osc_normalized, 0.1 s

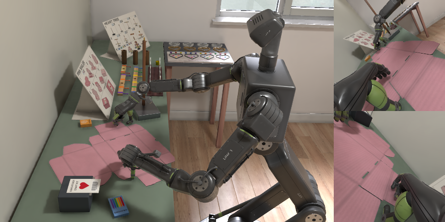R 645 -224 784, 11 9 -99, 75 64 14, 29, tips 16 17 107, 16 77 108, 6 43 74, -10 40 67, -22 39 60. L 521 131 806, 6 -20 -98, -30 93 -21, 79, tips 15 0 125, 21 -94 125, 4 -94 125, -12 -95 122, -28 -94 107. Base. Camera 263 1307 1755, 9 -87 -49, -99 -12 4

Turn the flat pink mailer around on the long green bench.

[0.000, 0.000, -0.013, 0.000, 0.000, 0.000, 0.40, 0.000, 0.000, 0.000, 0.000, 0.000, 0.000, 0.000, 0.000, 0.000, 0.000, 0.000, 0.000, 0.000, 0.000, 0.000, -0.001, 0.000, -0.017, 0.000, 0.000, 0.000, -0.66, 0.000, 0.000, 0.000, 0.000, 0.000, 0.000, 0.000, 0.000, 0.000, 0.000, 0.000, 0.000, 0.000, 0.000, 0.000, 0.000, 0.000, 0.000]
